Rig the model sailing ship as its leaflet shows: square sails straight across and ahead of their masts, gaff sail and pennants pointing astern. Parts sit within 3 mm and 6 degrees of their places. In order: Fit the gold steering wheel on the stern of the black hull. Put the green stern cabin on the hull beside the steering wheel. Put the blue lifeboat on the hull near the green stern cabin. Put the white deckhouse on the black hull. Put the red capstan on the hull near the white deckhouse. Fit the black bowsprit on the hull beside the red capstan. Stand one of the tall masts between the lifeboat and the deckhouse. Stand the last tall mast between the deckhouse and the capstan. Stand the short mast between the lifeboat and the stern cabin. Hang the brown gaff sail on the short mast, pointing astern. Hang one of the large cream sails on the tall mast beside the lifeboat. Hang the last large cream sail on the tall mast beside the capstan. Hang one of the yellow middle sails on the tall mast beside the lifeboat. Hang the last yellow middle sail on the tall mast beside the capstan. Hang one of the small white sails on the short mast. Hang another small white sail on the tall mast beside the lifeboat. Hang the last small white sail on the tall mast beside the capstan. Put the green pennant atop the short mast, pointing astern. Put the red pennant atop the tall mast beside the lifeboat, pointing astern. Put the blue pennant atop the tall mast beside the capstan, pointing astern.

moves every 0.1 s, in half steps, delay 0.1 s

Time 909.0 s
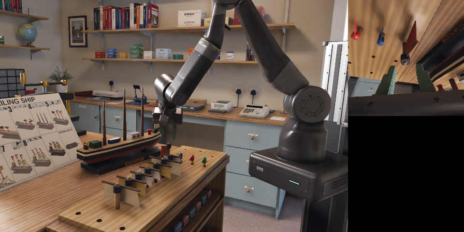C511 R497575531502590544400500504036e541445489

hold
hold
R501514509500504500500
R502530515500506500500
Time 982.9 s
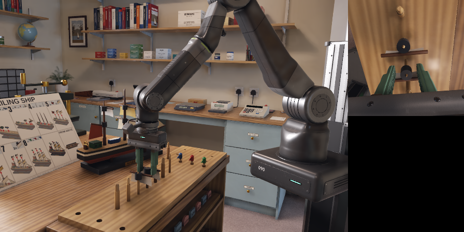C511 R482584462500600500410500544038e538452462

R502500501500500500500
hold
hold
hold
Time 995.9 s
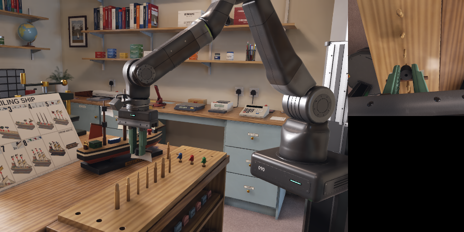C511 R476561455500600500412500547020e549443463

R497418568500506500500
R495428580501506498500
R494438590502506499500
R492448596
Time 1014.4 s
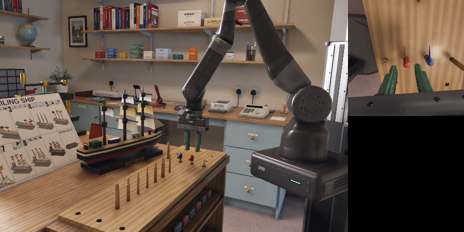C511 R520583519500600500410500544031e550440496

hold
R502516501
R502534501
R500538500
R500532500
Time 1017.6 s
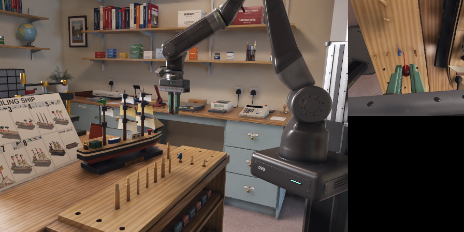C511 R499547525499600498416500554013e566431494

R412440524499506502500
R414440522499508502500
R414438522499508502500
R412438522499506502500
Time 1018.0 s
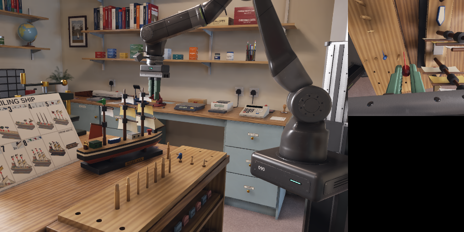C511 R480534531499600498419500559013e558435496

R414442522499506502500
R419450520500506500500
R425458520500506500500
R437478517499506502500
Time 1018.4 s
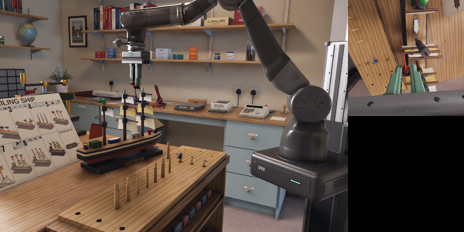C511 R459521536499600498422501562013e543446500

R452498513
R473512507499502502500
R491518502
R500512500
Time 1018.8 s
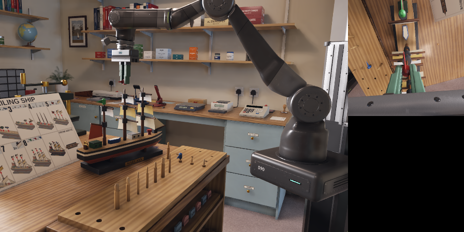C511 R452523538498600497423500564013e537451501

hold
hold
R504504501
R506510502
R506514502
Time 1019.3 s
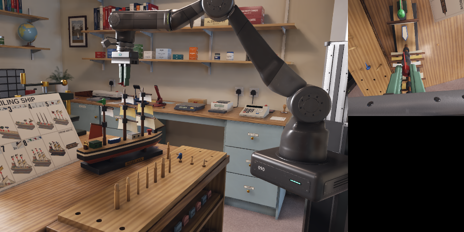C511 R452524538498600497423500564013e537452502

R504516499
R501514496
R499512496
R498508493
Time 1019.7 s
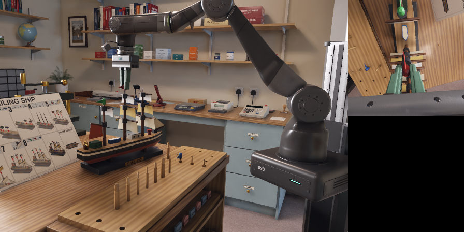C511 R452528538498600497423500564013e536452502

R498504493
R501502496
R504500501
R507500504
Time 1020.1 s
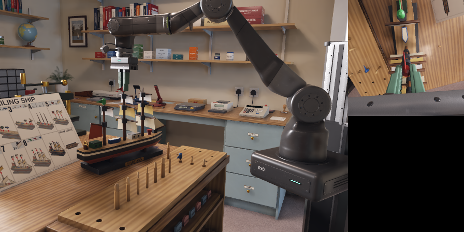C511 R451529537498600497423500564013e536453501

R507500504
hold
hold
hold
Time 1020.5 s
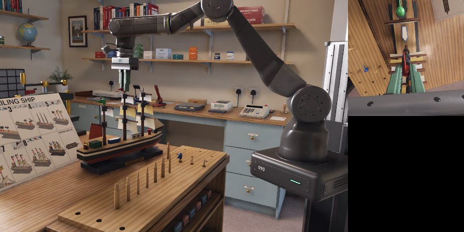C511 R452529538498600497423500564013e536452502

hold
R504498501500500500515
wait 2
R502498499
hold
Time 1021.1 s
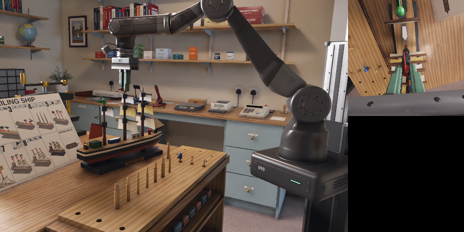C511 R452529538498600497423500564016e536453502

hold
R502494499
R504482499
R504466499
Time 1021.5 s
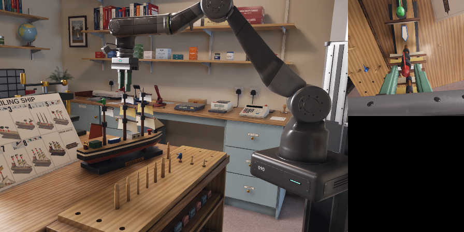C511 R452529538498600497423500564028e536453502

R506450500500500500503
R513444498
R543456490502496501500
R574476482502494501500
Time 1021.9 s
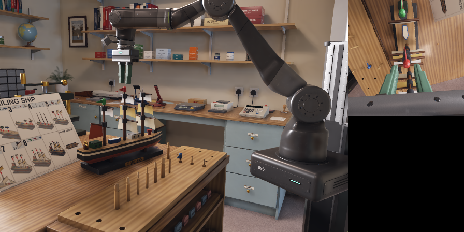C511 R453520538498600497423501564029e538451501

R596500478500494500500
R601518478500494500500
R601526478501494498500
R601526478501494498500
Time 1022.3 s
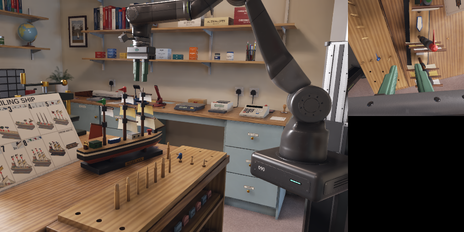C511 R471520534498600498420500561031e554438497

R601526478501494498500
R601530478500492500500
R592544479500492500500
R580560482502494499500
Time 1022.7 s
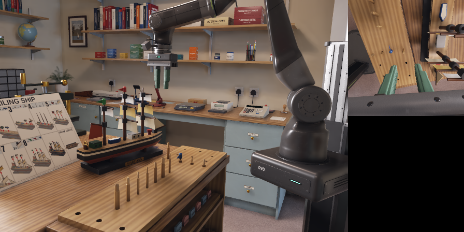C511 R492526529498600498417500557031e569430494

R560578487502494499500
R543590488501494498500
R529598492501494498500
R521602494500492500500
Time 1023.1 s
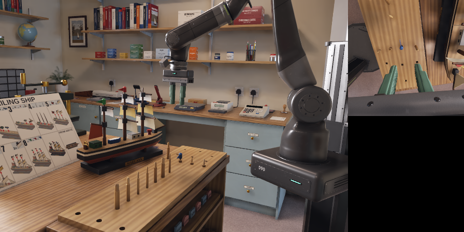C511 R505542526499600499415500553031e572429493

R514602496500492500500
R511600497502494501500
R509592498502494501500
R507580498
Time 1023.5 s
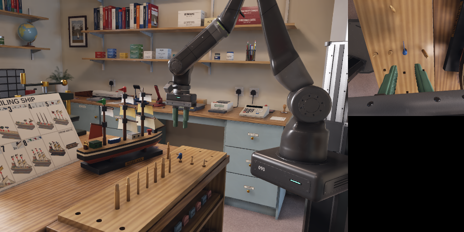C511 R508565525500600499412500548031e560434496

R505566497500496500500
R502554499
R502538499502496501500
R502526499
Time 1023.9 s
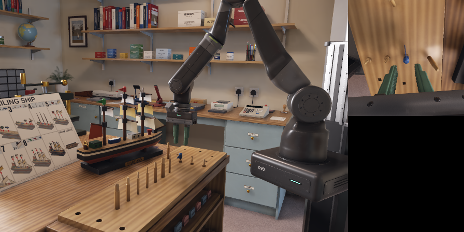C511 R509580525500600499411500545031e548442499

hold
hold
hold
R502516501
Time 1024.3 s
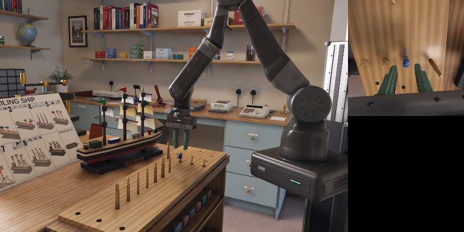C511 R509583525500600500410500544031e546444499

R502534501
R502540501
R502532499
R502520499
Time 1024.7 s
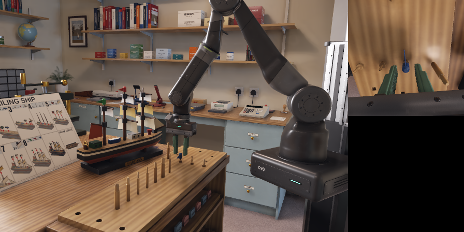C511 R509590525500600500410500544031e542447500

R502510499
hold
hold
R502498501500500500476
hold
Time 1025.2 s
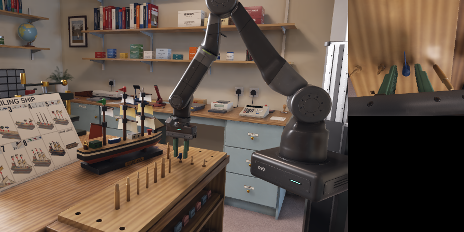C511 R509592525500600500410500544031e539449501

hold
hold
hold
hold
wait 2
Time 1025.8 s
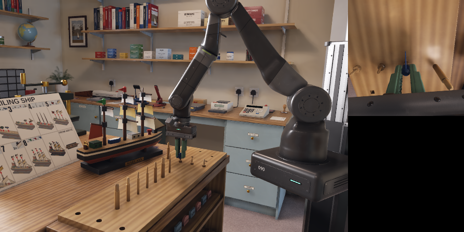C511 R509592526500600500410500544013e539449501

R501488498
R501478498
R502474499
R502472499
R502460499500502500500
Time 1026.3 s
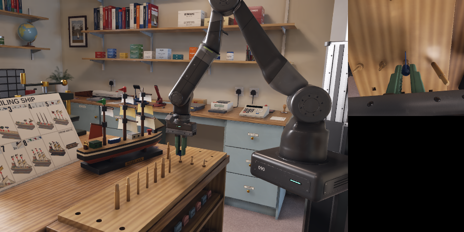C511 R509589525500600500410500544013e542447500

R500448500
R500432500498502499500
R498418501498504499500
R494406505500506500500
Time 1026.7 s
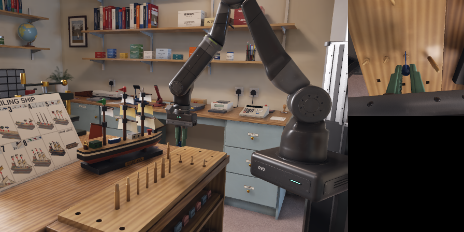C511 R509578525500600500411500545013e550441498

R491400510500504500500
R483398514499504502500
R478402518498506501500
R467408526498506499500
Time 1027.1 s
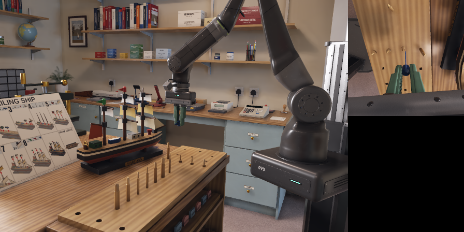C511 R506557527499600499412499548013e564432496

R455416533500504500500
R444428542500504500500
R437438550500506500500
R432444553500506500500
